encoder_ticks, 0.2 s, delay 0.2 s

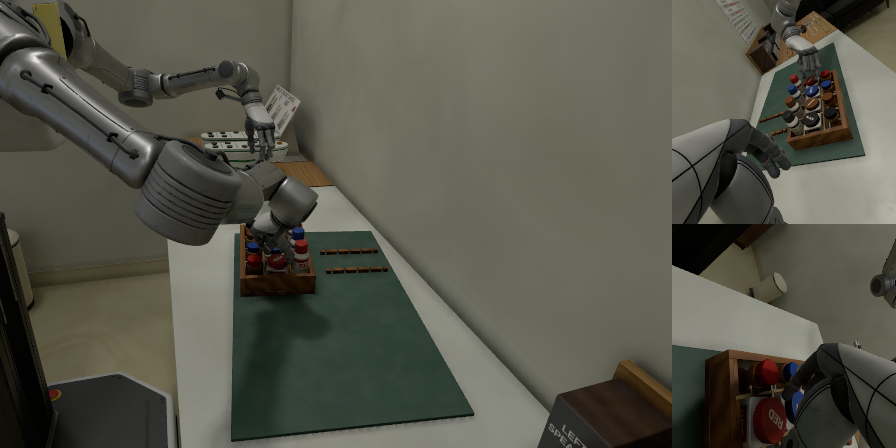R joints 47 56 -72 111 94 -40 -84, 535 -127 97, 35 24 -91, -55 83 0, 34, tips 13 16 134, 17 85 135, 6 47 80, -11 44 71. L joints 24 56 -19 110 84 -75 -34, 573 309 211, 0 0 -100, -34 94 0, 60, tips 12 -13 134, 26 -89 136, 7 -89 135, -11 -44 71. Torso joints 819. Base. Camera 310 -1050 636, 33 84 -43, 94 -34 7
2588,2680,1230,3306,3121,1592,1089,34,13,16,134,17,85,135,6,47,80,-11,44,71,2321,2681,1829,3305,3001,1193,1665,60,12,-13,134,26,-89,136,7,-89,135,-11,-44,71,819,0,0,2048

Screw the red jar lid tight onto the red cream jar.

2580,2670,1228,3292,3118,1595,1078,26,14,21,134,16,80,135,6,47,80,-11,44,71,2322,2681,1829,3305,3001,1193,1665,60,13,-13,134,26,-89,135,7,-89,135,-11,-44,72,819,0,0,2048
